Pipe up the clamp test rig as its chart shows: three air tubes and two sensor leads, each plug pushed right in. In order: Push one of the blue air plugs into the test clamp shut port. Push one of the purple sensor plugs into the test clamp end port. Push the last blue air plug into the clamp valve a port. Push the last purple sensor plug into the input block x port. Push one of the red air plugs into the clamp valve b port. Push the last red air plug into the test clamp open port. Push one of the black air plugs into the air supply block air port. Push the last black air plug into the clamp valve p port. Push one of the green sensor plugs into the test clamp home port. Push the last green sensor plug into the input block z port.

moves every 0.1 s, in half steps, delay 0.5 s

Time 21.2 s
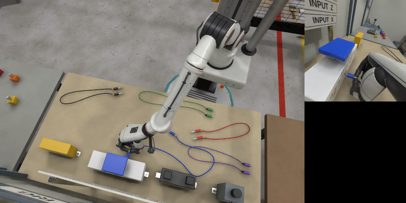C565 R466757299491593465403500525000t524556653i526580656m509562598r486557587l470556579e553631380

Rm500502498r499502498l500501498
hold
hold
Rr500502499
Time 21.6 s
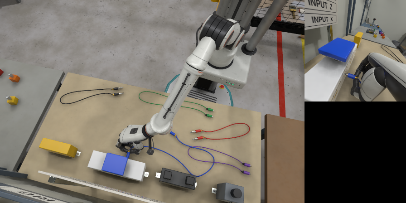C565 R466758299491593465404501527000t522557652i526580655m510562593r486558583l470558575e552632379

R499492481t505519490i504481489m500500501r500501500l500500501
R501492494t504506496i502493495m499499507r500498503l502497503
R503492499t502491502i499506500m499497511r500497509l501498506
R503494499t502485503i499511501m500499508r500498507l501498507
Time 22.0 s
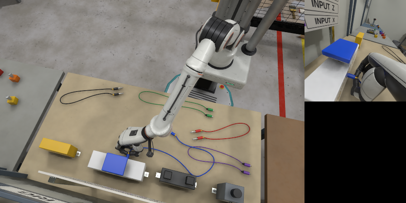C565 R465757296491593464404500527000t522557653i526580655m510564589r486560580l469559572e552633378

Rt501484504i498511502m500500504r500499505l500499505
Rt500491501i498508501m500500503r500500503
Rt500498499i500502500m500500506r500500503l500500502
Rt500501499i500499500m500500503r500500503l501500502
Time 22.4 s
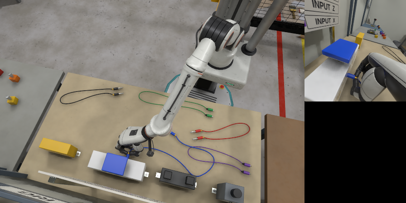C565 R465757296491593464403500525000t523556653i526581655m509563594r486559582l469557574e552632379

R503492511m500501503r500500503l501500502
R507482526t500501500r500500503l501500503
R509472539
R512470547m500500501l500500502
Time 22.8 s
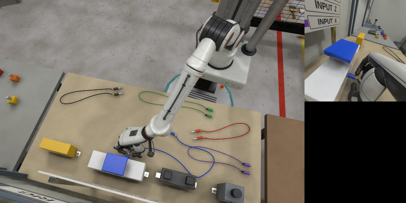C565 R466757296491593465403500524015t524540656i524593657m509561601r486558589l469556580e552632379

R516464542499498497500r500499500
R521452533498494495500
R536450517497488489500
R559462499496482482500
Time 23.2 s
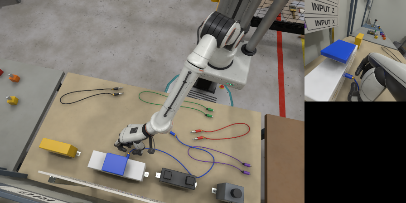C565 R466754300491593465403500524014t524542655i524592657m509562605r486558593l470556584e553630381

R575472490495476479500
R590476484495472484500
R597482483494472486500
R605486480493472487500
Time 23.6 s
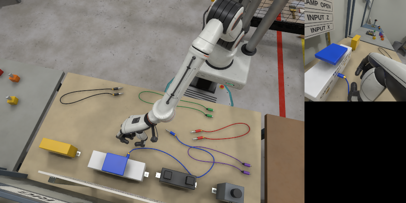C565 R471745307495593463402503521013t524542655i524592657m509562605r486557594l470556585e557621389

R605490480494472490500
R605494480495472493500
R608496480495474493500
R608498480494474495500
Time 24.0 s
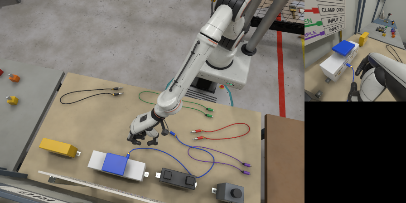C565 R489740304512591460401515504013t524542655i524592657m509562605r486557594l470556585e564615397

R610498479493474496500
R610500479495474497500
R611500477494472499500
R611502477494472499500
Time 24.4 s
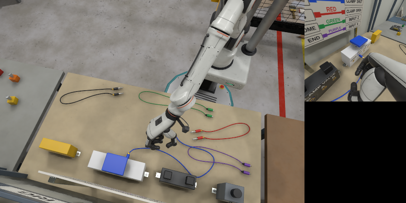C565 R511737300525588460403520484013t524542655i524592657m509562605r486557594l470556585e571610401

R613502478495474502500
R614502476495474502500
R610502476495476504500
R604502478495476504500
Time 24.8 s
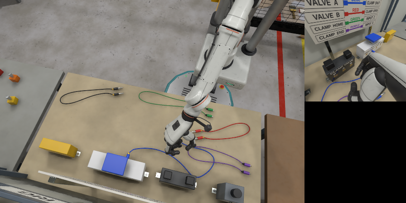C565 R534737295533586462408520465013t524542655i524592657m509562605r486557594l470556585e577608404

R596502480495480504500
R596504480496480507500
R607508477497478510500
R610512476500478513500
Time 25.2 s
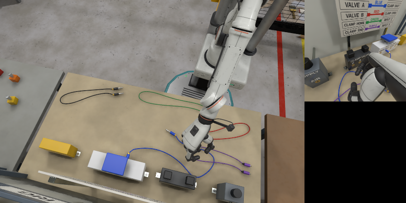C565 R557738291537586466416516448013t524542655i524592657m509562605r486557594l470556585e582607404

R601514480501480516500
R601520480501478519500
R586542482505482521500
R558554483507488517500
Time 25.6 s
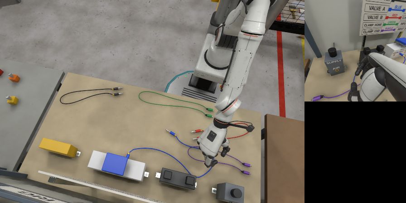C565 R576740287538587469425509434013t524542655i524592657m509562605r486557594l470556585e586607402

R533552488505494507500
R518538491
R505518494498500499500
R500502500
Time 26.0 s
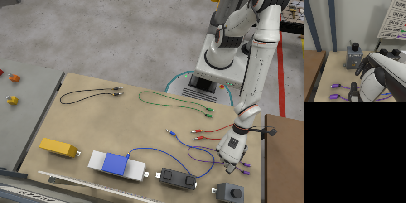C565 R597745283530592476436501424013t524542655i524592657m509562605r486557594l470556585e592609397

R499496502
hold
R502498501
R512502495498494499500
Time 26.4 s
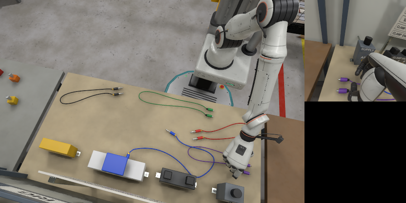C565 R603756280525595481438500421013t524542655i524592657m509562605r486557594l470556585e597615386

R525506486498486499500
R534508482499482497500
R540508480499480497500
R540508480497480496500
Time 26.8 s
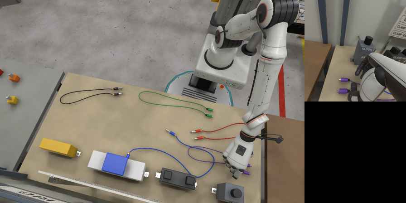C565 R603756280525595480438500421013t524542655i524592657m509562605r486557594l470556585e597615385

R540510480497480496500
R537512481497482496500
R531516484499484497500
R513516493499492497500
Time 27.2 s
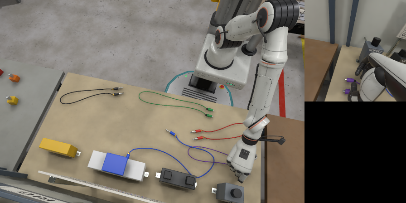C565 R610758277528594482447500415013t524542655i524592657m509562605r486557594l470556585e598617383

R495514504
R481508510
R471500512
R468498513
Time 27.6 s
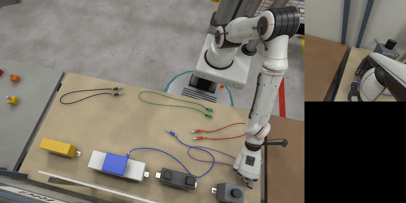C565 R618762272532594486460500408013t524542655i524592657m509562605r486557594l470556585e599621378

R470500514
R476504512
R482506509
hold
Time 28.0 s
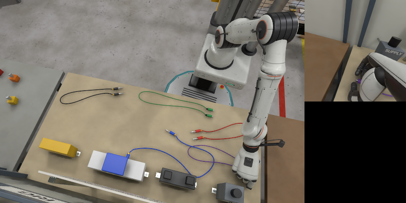C565 R617764272533593487462500407013t524542655i524592657m509562605r486557594l470556585e598623375

hold
R497504505
Rt499504500i500496500
hold
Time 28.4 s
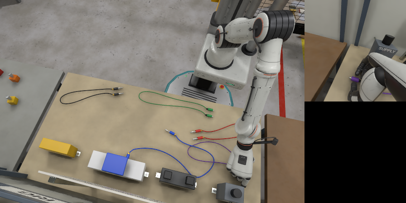C565 R611765274533593486462500407013t525542654i525591656m509562605r486557594l470556585e595622376

R500504504i500496500
Rt499502501i500496501
Rt499502501i500496501
Rt499502501i500496501
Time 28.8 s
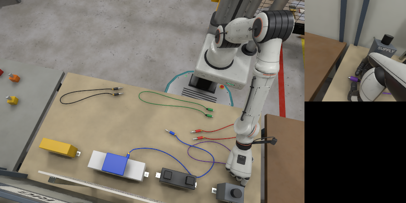C565 R611765275533593486462500407012t525542654i525591656m509562605r486557594l470556585e595622376

Rt499503500i500495500
Rt499503500i500495500
Rt500504500i501495500
Rt499500500i500499500
